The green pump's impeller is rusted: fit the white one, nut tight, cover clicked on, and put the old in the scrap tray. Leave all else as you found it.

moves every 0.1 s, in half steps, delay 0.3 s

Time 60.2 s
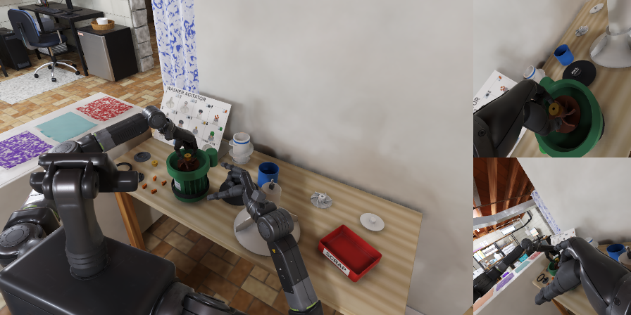C537 R491645416409520536529472591072t515488623i515606624m506544574r490540567l479539560e551697324 L456681494499600500408499461017t515476624i515431625m506457573r490460564l479461558e374644437

L499496496500530500500t500501500i500501500
L499496496501492501500t501493498i501508498m500500499r500500499l500500499
L496496499501456501500t502486496i502513496m500500497r500500497l501500497e441502502
L496498499500426500500t501489497i501509497
L497498497500412500500t501488497i501511497m500500497r500500497l501500497
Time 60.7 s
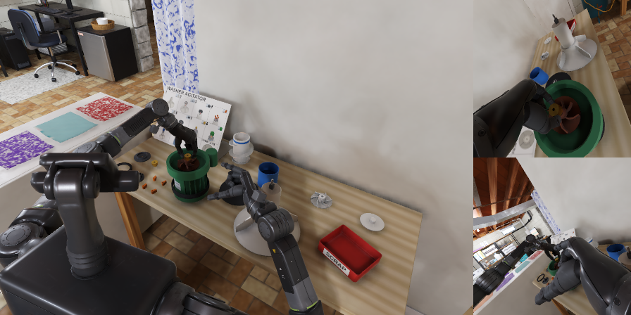C537 R492645416409520536529472591072t515488623i515606624m506544574r490540567l479539560e551697324 L456681494500600500401500510013t515473624i515434625m506457574r490459566l479461560e390645437

L499498499501408499500t501487496i501514496m500500497r500500497
L499496499501410499500t502484495i502516495m500500497l500500498e467472496
L499498499501408499500t502482494i503518494m500500497r499500497l500500498e489478497
L500498497500408500500t502478493i504522492m500500497l500499498
L501498499500402500500i504523492m500500497r500499497l500499498
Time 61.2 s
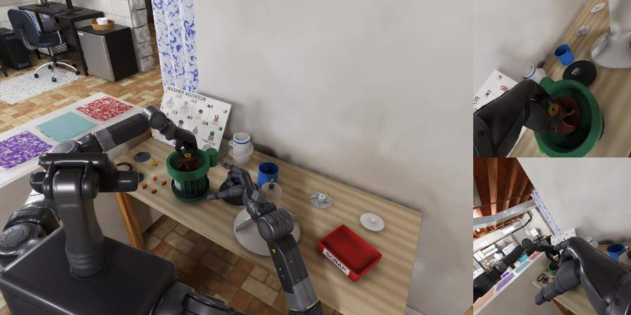C537 R491645416409520536529472591072t515488623i515606624m506544574r490540567l479539560e551697324 L456681494499600500417499445010t515471624i515435625m506457569r491459561l479461556e374644437

L500498500500400500500t502477492m500500497l500499498
L500498500500398500500r500499498l500499498
L501498499500396500500m500499498
L501498499500396500500e603486494
L499498499501400501500m500499499r500499499l500499499
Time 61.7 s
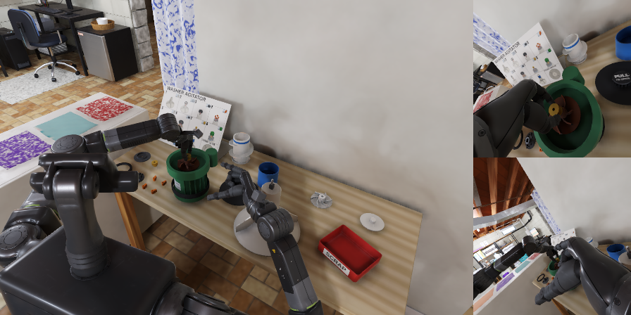C537 R491645416409520536529472591072t515488623i515606624m506544574r490540567l479539560e551697324 L456681494500600499488499401009t515470624i516436625m506456564r490459558l478459552e378638437

L499496499500420503500
L499498499499448501500
L499496499500474500500
L499492499500490500500t505476492r499499500
hold
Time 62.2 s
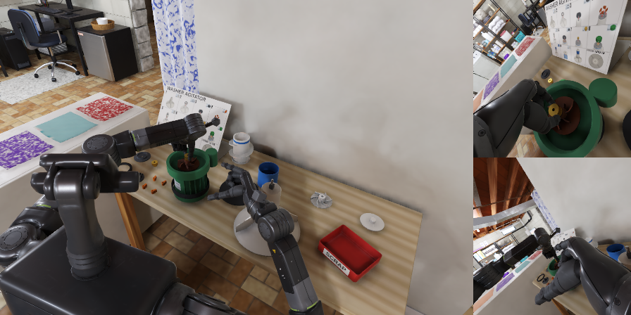C537 R492645416409520536529472591072t515488623i515606624m506544574r490540567l479539560e551697324 L456681494500600500564500423010t513471624i516436625m506455563r490458556l478458551e402637435

hold
hold
hold
hold
hold
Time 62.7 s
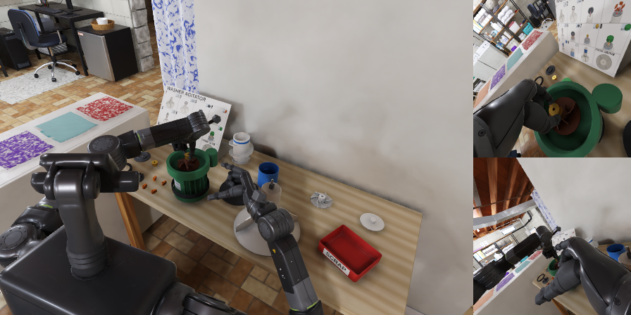C537 R491645416409520536529472591072t515488623i515606624m506544574r490540567l479539560e551697324 L456680494500600500570501428010t515470624i516436625m506455563r489457556l478458551e406637434

L497476497t503478492i502520492
L503456492499502499500t503481494i502518494
L520446472499508499500t502483495i502516495e503470492
L538452448500516500500t501484495i503515495e506466492
L550456431501522501500t500485496i502514496e506470492
